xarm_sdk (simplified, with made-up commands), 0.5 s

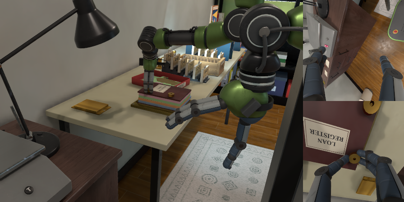R 387 -408 889, 0 1 -100, 2 100 1, 17, tips 0 -17 144, 12 16 146, -12 18 146. L 233 219 1014, 59 -1 -81, -81 0 -59, 126, tips 0 75 145, 12 -74 147, -12 -74 147. Base. Camera 306 674 1286, 6 -92 -39, -100 -8 3
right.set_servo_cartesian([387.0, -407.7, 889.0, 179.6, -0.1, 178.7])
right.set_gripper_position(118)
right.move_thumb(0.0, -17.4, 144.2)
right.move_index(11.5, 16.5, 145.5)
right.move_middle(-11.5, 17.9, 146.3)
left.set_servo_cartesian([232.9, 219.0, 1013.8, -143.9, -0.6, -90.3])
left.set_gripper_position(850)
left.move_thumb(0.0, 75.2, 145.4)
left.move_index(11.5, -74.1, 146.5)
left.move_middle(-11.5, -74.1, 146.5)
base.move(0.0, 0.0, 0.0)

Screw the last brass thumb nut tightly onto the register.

right.set_servo_cartesian([385.7, -407.1, 889.9, 180.0, -0.1, 109.9])
right.set_gripper_position(17)
right.move_thumb(0.0, -15.8, 143.9)
right.move_index(11.5, 16.2, 145.3)
right.move_middle(-11.5, 17.0, 146.0)
left.set_servo_cartesian([232.8, 219.1, 1013.8, -143.9, -0.5, -90.3])
base.move(-0.2, 0.0, 0.0)
